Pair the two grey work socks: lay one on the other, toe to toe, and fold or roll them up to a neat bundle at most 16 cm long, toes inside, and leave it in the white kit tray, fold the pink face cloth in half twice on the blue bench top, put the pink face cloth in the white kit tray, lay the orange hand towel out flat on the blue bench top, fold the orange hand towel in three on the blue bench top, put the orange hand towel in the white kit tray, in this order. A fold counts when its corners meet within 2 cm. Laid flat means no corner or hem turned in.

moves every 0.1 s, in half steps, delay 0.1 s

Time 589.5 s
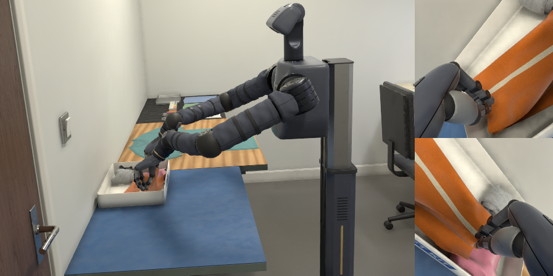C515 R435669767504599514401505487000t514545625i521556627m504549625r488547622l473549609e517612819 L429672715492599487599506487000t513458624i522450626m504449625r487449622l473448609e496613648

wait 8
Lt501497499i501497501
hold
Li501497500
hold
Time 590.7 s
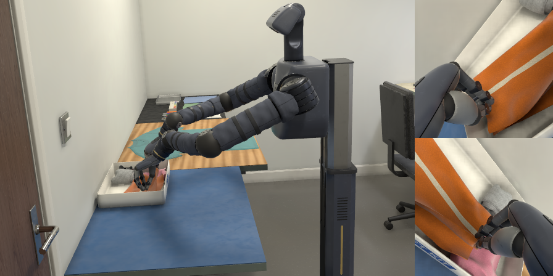C515 R435669767504599514401505487000t514545625i521556627m504549625r488547622l473549609e517612819 L429672715492599487599506487000t513458624i522451625m504449625r487449622l473448609e496613648

hold
L500496500
R504502500500502500500 L500480496502502501500e496486486
R507504500499504502500 L499464490504504500500e494480475
R510506499499504502500 L497456485506506501500e496482467
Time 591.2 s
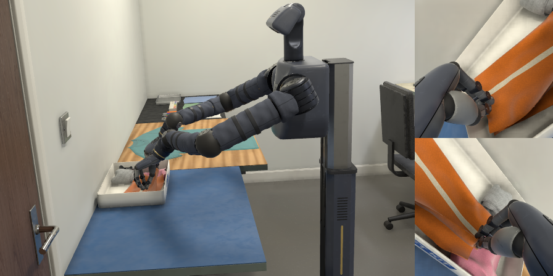C515 R435670768504599514401505488000t514545625i521556627m504549625r488547622l473549609e517613819 L429670715492599488599507487000t513458624i522451625m504449625r487449622l473448609e495610645

R510506499499504502500 L497458477506508501500e498482460
R508506498499504502500 L498472464506512501500
R505506499499504502500 L497486450506516501500
R503504499 L498496441507518500500
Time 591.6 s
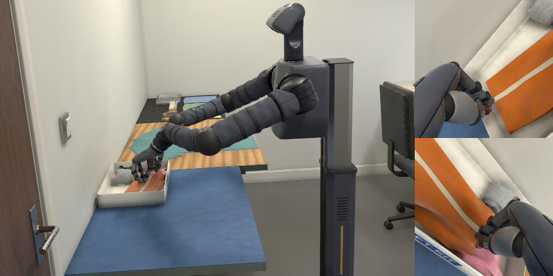C515 R437671767503599513400504491000t514545625i521556627m504549625r488547622l473549609e519614819 L428662708490599493597509479000t513458624i522451625m504449625r487449622l473448609e496608633

R503504499499502502500 L499500439507518500500
R505504499 L498502441506518501500
R504504500499502502500 L497502442508518502500e526490436
R503504499 L498502441508518502500e524482440
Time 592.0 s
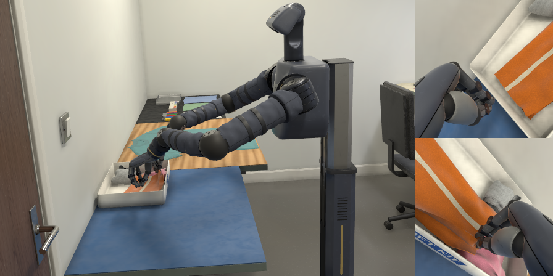C515 R438672767502599512400503492000t514545625i521556627m504549625r488547622l473549609e519614820 L428662696488599499594511466000t513458624i522451625m504449625r487449622l473448609e501607619

R503504499500502500500 L498500441506518501500t500498498e525484445
R504504498500502500500 L498500443504518500500
R503504499 L497502450504516500500
R502504501 L497502470503510502500t500497499
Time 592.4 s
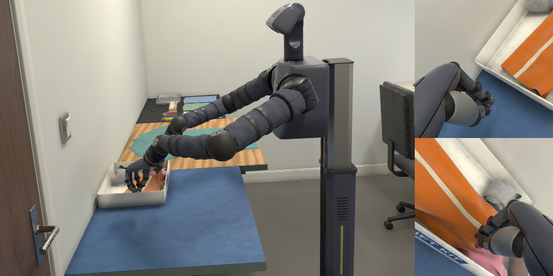C515 R439673767502599512400502494000t514545625i521556627m504549625r488547622l473549609e520615819 L427663683488599505588513454000t513459623i522452625m504450625r487449622l473448609e507603608

R502502501 L499500490
Lm500501500
hold
hold
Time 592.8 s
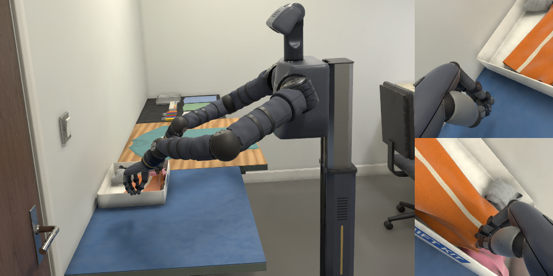C515 R439673767502599512400502494000t514545625i521556627m504549625r488547622l473549609e520615820 L427663681487599507586515452000t513459623i522452625m504450625r487449622l473448609e507603607

R498498499t503514494i500490496m500499498r500504500l499504500
Rt502498499i500500498m500508501r499512500l498512501
Rt501489500i500510500m500510501r500515500l499515500
Rt501485499i499509499m500508500l500511500
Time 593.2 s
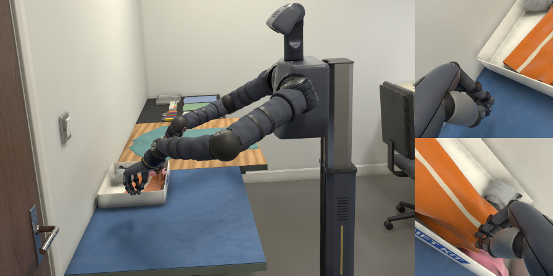C515 R439673767502599512400502494000t515542624i521558626m504555626r487556622l471559610e520615819 L427663681487599507587515452000t513459623i522452625m504450625r487449622l473448609e507603607

Rt501485499m500508499r500508500l500507499
Rt500492500i500501499m500506500l501503500
Rt500498500r500502500l501502500
Rl501501500
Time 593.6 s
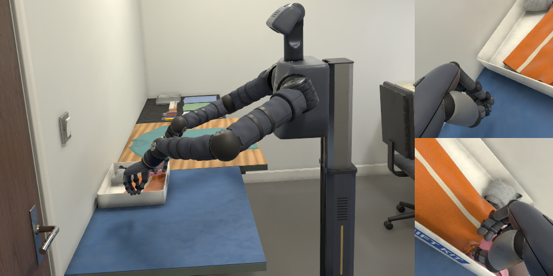C515 R439673767502599512400502494019t515529624i521564625m504563626r487564622l472566610e520615819 L427663681487599507587515452000t513459623i522452625m504450625r487449622l473448609e507603607

hold
R498500499
hold
R497498501
Lt501496499
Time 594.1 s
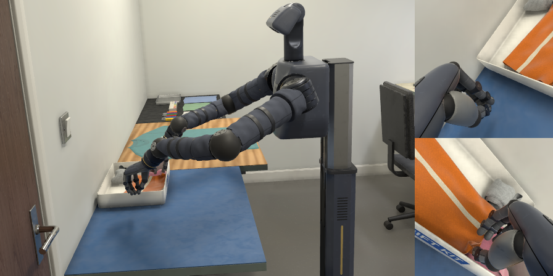C515 R438673767502599512400502494019t515530624i521564625m504564626r487564622l473566609e519615819 L427663681487599507587515452000t513459623i522452625m504450625r487449622l473448609e507603607

hold
R500500500
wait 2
R499482502498498503500e503488511
R499464506496494507500e508480521
R497458512493488508500e514478527
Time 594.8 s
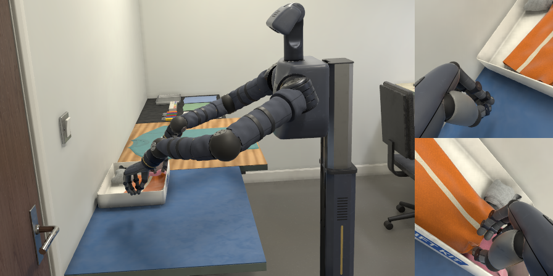C515 R438670767500599511400500493019t515530624i521564625m504564626r487564622l473566609e520613821 L427663681487599507587514452000t513459623i522452625m504450625r487449622l473448609e507603607

R493460519493484508500e520478530
R489472531492478509500e525478533
R486484540491472511500e530478536
R483492548488468512500
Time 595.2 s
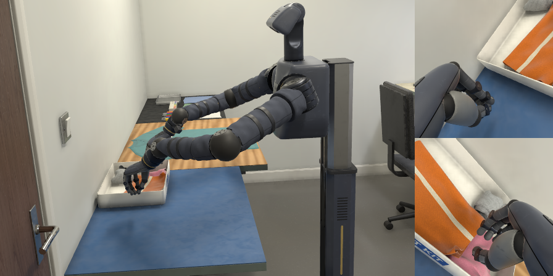C515 R436663772492600505403493478019t515530624i521564625m504564626r487564622l473566609e525608828 L427663681487599507587515452000t513459623i522452625m504450625r487449622l473448609e507603607

R483496548488468512500
R482496547488468512500
R482496547488468512500
R481496549491470511500 L500500500
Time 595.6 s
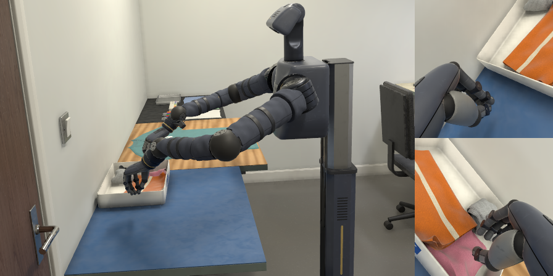C515 R431662782484598493412482456019t515530624i521564625m504564626r487564622l473566609e530604833 L427663681487599507587515452000t513459623i522452625m504450625r487449622l473448609e507603607

R482498547491472511500
R482496547489470510500
R483496545489470510500
R484496535491474511500
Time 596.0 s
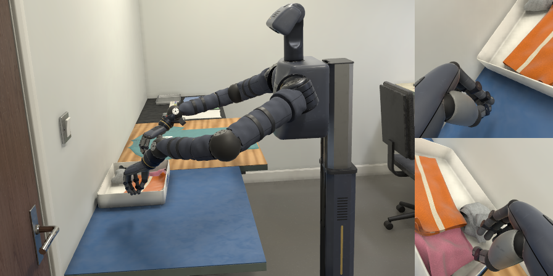C515 R427661793479596482425472440019t515530624i521564625m504564626r487564622l473566609e529608831 L427663681487599507587515452000t513459623i522451625m504450625r487449622l473448609e507603607

R488498528494480510500
R493500517497488505500
R498500503499494502500
R500498500
